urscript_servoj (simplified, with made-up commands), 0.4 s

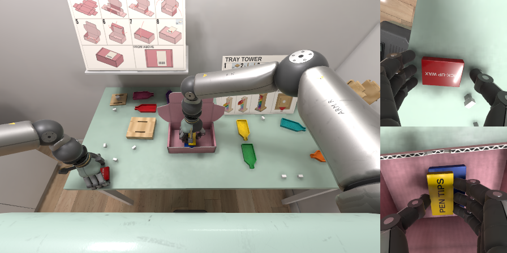R joints 87 6 -115 82 -64 0 76, 510 -5 840, 0 0 -100, -1 100 0, 31, tips 0 -27 145, 23 21 146, 0 22 145, -23 20 146. L joints 85 75 -121 119 -58 -18 -34, 340 384 817, -1 0 -100, 96 28 -1, 79, tips 0 49 144, 23 -48 146, 0 -48 146, -23 -48 146. Torso joints 789. Base. Head 0 56. Camera 125 2 1504, 56 0 -83, 0 -100 0
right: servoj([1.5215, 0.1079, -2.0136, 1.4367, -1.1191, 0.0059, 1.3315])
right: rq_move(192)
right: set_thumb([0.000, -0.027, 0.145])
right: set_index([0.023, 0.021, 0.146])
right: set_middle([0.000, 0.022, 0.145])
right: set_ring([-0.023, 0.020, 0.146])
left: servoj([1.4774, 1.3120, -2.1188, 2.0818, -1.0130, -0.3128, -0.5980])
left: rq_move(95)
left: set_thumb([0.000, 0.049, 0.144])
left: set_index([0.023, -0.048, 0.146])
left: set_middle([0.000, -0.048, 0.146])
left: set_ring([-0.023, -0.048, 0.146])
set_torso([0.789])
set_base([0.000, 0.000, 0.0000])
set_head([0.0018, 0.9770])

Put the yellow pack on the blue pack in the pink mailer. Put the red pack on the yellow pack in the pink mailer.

right: servoj([1.5061, 0.1027, -2.0208, 1.4174, -1.1086, -0.0005, 1.3200])
right: rq_move(222)
right: set_thumb([0.000, -0.019, 0.142])
right: set_index([0.023, 0.015, 0.144])
right: set_middle([0.000, 0.022, 0.146])
right: set_ring([-0.023, 0.013, 0.144])
left: servoj([1.4731, 1.3090, -2.1207, 2.0736, -1.0059, -0.3084, -0.6039])
left: rq_move(93)
left: set_thumb([0.000, 0.050, 0.145])
left: set_index([0.023, -0.048, 0.147])
left: set_middle([0.000, -0.049, 0.146])
left: set_ring([-0.023, -0.048, 0.147])
set_base([0.000, 0.000, -0.0002])
